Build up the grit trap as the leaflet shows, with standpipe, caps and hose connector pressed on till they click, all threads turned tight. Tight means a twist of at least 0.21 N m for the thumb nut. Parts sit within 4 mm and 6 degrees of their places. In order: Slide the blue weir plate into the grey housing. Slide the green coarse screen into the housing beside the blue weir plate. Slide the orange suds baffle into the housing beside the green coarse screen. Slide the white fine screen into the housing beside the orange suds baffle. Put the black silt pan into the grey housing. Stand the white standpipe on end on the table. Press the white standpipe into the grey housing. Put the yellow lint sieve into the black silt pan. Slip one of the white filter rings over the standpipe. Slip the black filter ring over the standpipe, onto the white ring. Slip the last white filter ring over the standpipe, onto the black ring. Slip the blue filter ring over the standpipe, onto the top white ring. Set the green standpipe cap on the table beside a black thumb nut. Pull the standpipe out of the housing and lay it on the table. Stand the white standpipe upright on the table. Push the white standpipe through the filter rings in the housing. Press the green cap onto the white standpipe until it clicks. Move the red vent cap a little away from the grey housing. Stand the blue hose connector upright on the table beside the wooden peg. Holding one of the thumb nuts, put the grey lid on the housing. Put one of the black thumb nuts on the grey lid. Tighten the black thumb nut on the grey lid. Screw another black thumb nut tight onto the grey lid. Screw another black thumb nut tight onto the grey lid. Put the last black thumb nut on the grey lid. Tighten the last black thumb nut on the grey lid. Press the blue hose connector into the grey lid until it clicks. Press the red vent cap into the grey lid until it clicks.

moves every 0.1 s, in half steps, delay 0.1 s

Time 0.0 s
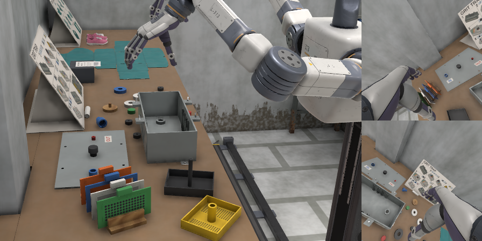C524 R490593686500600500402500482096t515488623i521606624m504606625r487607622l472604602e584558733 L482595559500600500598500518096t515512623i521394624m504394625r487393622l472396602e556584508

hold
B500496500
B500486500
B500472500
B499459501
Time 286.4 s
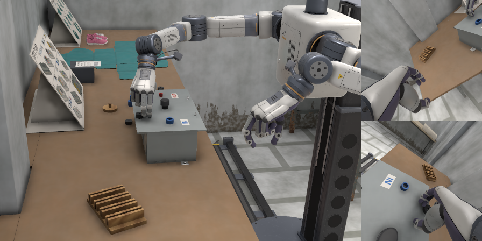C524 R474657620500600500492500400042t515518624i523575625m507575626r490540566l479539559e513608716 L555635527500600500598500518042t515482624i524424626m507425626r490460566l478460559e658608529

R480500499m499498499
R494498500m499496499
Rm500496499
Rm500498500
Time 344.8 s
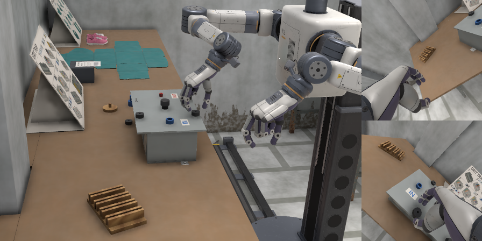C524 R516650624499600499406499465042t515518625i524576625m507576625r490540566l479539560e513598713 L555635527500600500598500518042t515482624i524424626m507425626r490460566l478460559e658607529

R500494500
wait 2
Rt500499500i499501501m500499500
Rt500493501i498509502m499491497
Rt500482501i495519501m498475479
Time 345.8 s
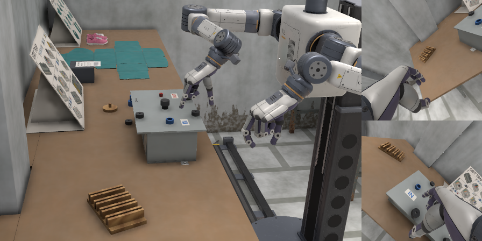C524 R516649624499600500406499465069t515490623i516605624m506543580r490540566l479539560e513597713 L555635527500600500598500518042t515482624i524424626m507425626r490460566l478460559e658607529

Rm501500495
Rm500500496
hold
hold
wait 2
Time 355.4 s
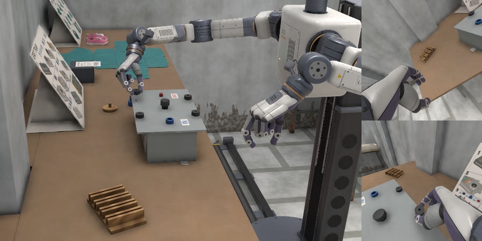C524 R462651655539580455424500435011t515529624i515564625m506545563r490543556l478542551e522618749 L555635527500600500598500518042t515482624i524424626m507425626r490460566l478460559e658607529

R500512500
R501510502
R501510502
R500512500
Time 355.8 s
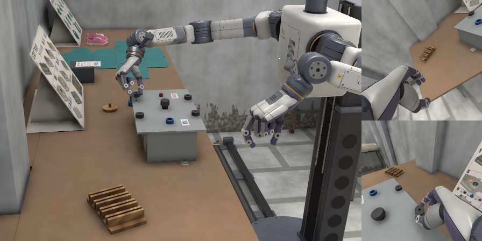C524 R462653655539580455424500435011t515529624i515564625m506545563r490543556l478542551e522619748 L555635527500600500598500518042t515482624i524424626m507425626r490460566l478460559e658607529

R500512500
R500512500
R500512500
R500508500
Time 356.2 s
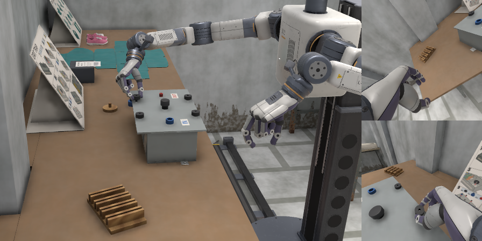C524 R462656655539580455424500435011t515529624i515565625m506545563r490543556l478542551e522620748 L555635527500600500598500518042t515482624i524424626m507425626r490460566l478460559e658607529

R500504500
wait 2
Rt500508498i501492498
Rt500501500i500499500
Rt500498500i500502500
Rt500496500i500504500
Rt500491500i500509500m500500502r500499502l500499501
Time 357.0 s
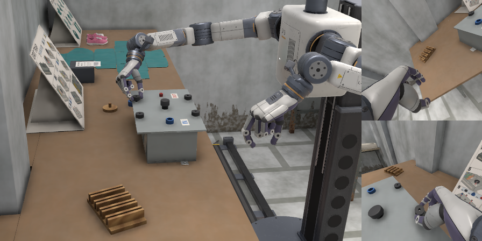C524 R462657655539580455424500435015t515527624i515567626m506545563r490543556l478542551e522621748 L555635527500600500598500518042t515482624i524424626m507425626r490460566l478460559e658607529

Rt500491500i500510500m500499506r500498504l500499503
Ri500506500r501497505l500499504
Rm500500506r500499506l501498506
Rm500500505
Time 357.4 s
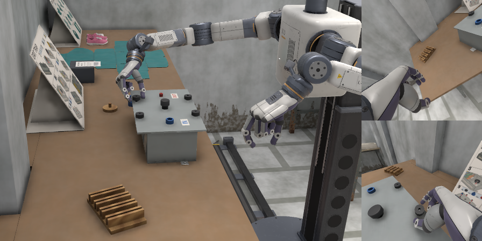C524 R462657655539580455424500435027t515518624i515576626m506544569r490540561l478541555e522621748 L555635527500600500598500518042t515482624i524424626m507425626r490460566l478460559e658607529

Rm500499505r500500504l500500503
Ri500499500l500500502
Rr500500502
hold
Rr500500501
R500496500505500506500l501499501
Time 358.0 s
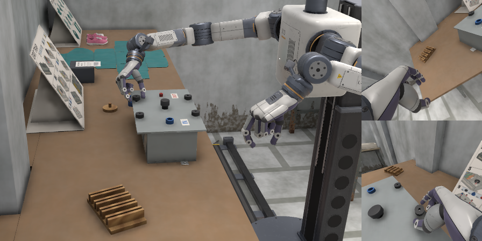C524 R462657655539580455424500435027t515518624i515575626m506543574r490541565l478540559e522621748 L555635527500600500598500518042t515482624i524424626m507425626r490460566l478460559e658607529

R503488497519500516500
R506478495529500525500e491448505
R505476493532500528500e490444501
R505478493532500528500e489448494
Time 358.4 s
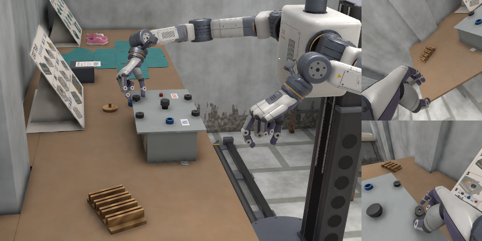C524 R462654655528590467424500435027t515518624i515575626m506543574r490540566l479539560e521612749 L555635527500600500598500518042t515482624i524424626m507425626r490460566l478460559e658607529

R505480493535500528500
R505480493535500528500
R506480492533500527500
R506484495527500522500
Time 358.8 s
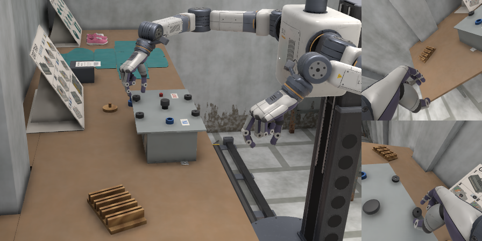C524 R462651655510599488424500435027t515518624i515575626m506543574r490540566l479539560e519604747 L555635527500600500598500518042t515482624i524424626m507425626r490460566l478460559e659607529

R503490497513500512500
hold
hold
hold
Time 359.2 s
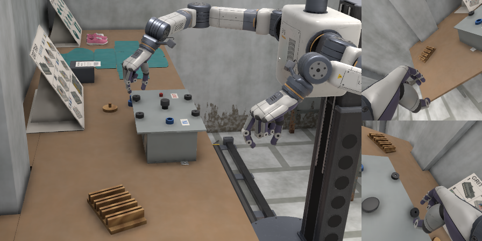C524 R462649654500600500424500435027t515518624i515575626m506543574r490540566l479539560e518601745 L555635527500600500598500518042t515482624i524424626m507425626r490460566l478460559e659607529

Ri500501500m500500501
Rt500494501i501508501m499501510
Rt500484501i504518501m498510530
Rt500475499i507525499m498538546
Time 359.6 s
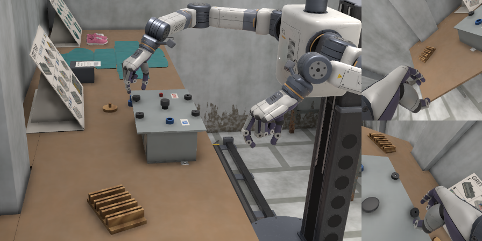C524 R462649654500600500424500435032t515515625i515580626m506543580r490540566l479539560e518601745 L555635527500600500598500518042t515482624i524424626m507425626r490460566l478460559e659607529

Rt500476498m500553540
Ri505513498m502551520
Rm502530503
Rm501513499
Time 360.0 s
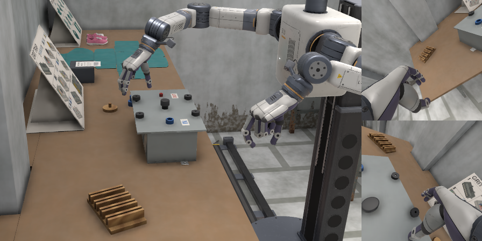C524 R462649654500600500424500435096t515489623i523604625m506599627r490540566l479539560e518601745 L555635527500600500598500518042t515482624i524424626m507425626r490460566l478460559e659607529

hold
hold
Rt500515501i500486501m500489499
Rt500517501i500484501m500488499
Rt500514501i500487501m500488500
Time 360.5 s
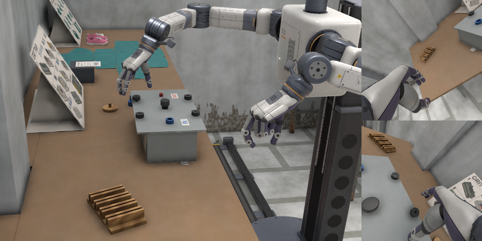C524 R462649654500600500424500435088t515496624i523597626m506600625r490540566l479539560e518601745 L555635527500600500598500518042t515482624i524424626m507425626r490460566l478460559e659607529

Rt500512500i500489500m500487501
Rt500514500i500488500m500487500
Rt500513500i500490500m500488500
Rt500504500m500490500
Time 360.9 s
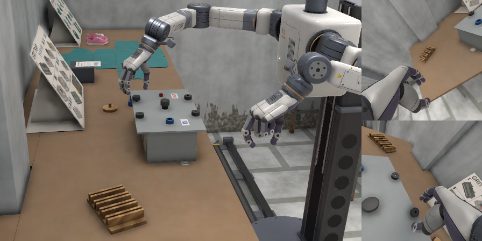C524 R462649654500600500424500435054t515513624i523581626m506584625r490540566l479539560e518601745 L555635527500600500598500518042t515482624i524424626m507425626r490460566l478460559e659607529

Rt500502500i500495500m500495500
Rt500499500i500499500m501500500
Rt500505499i500497499m500499499r500500499l500500499
Rt500501500i500498500m500499500r500499500l500501500
